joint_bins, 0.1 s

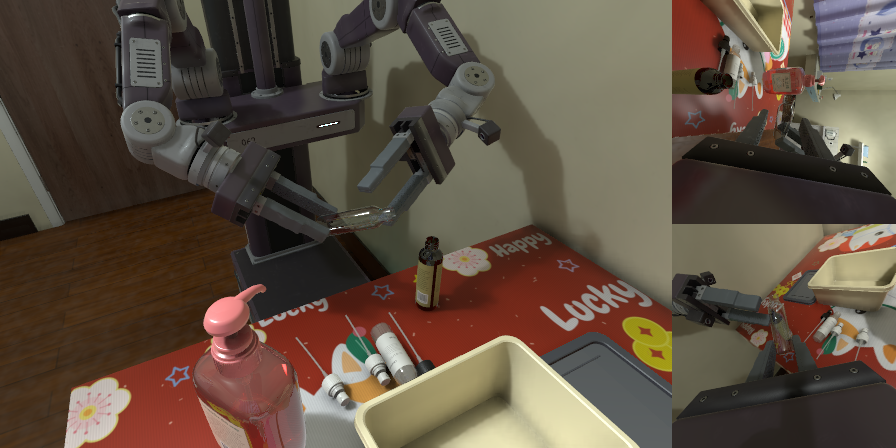R joints 15 49 82 76 58 -106, 619 -114 830, 47 72 -51, 74 -64 -23, 30. L joints 0 57 67 85 58 -44, 647 -38 857, 38 -85 -36, -11 -43 90, 54. Torso joints 471. Camera 1075 -279 1147, -77 31 -55, 41 91 -6

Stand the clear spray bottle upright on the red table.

128 128 128 128 128 128 59 127 130 124 127 128 131 126 128
